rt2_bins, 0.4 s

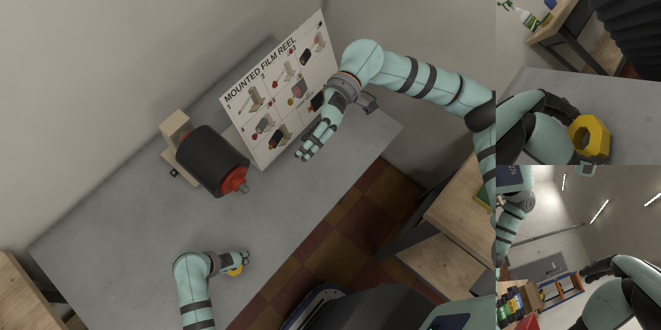R 453 -146 447, 15 79 -60, -38 60 70, 81, tips 13 -13 102, 18 91 103, 3 92 104. L 460 85 20, 1 0 -100, 38 92 1, 46, tips 13 -9 105, 18 -67 105, 3 -67 105. Base. Camera 307 124 1053, 30 -26 -92, -72 -69 -4

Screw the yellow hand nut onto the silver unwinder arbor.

0 128 128 128 128 128 128 0 128 128 128 128 128 128 128 128 128 132 108 145 134 76 121 156 128 128 128 128 128 128 128 128 128 128 128 128
